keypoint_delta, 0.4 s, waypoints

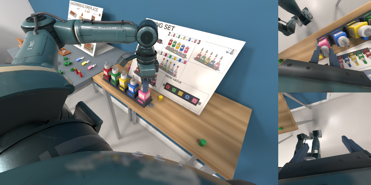R 415 190 -106, 0 100 0, 75 0 -67, 110. L 23 339 365, -1 100 -1, -13 1 99, 28. Base. Camera 432, 0 72 70, 100 0 0

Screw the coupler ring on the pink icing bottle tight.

R501500500499500500498500500 L499500499482500507519500495 B500500500
